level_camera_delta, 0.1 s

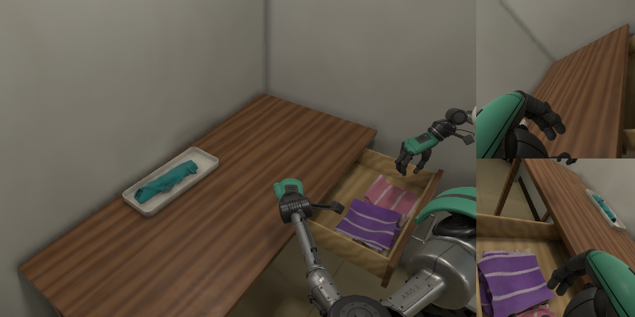R 550 839 962, -9 99 -9, -98 -10 -16, 32, tips 15 23 124, 23 70 125, 6 70 125, -10 40 66, -21 39 59. L 127 770 755, 0 94 35, -3 35 -94, 22, tips 15 -28 124, 24 -65 125, 6 -66 125, -10 -40 66, -21 -39 59. Base. Camera 1708, -2 62 78, 100 4 0

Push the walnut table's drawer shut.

R526513488491509503499t500500500i500500500m500500500r500500500l501500499 L500500500500500500501t500501500i500499500m500500500r500500500l501500499 B500500500
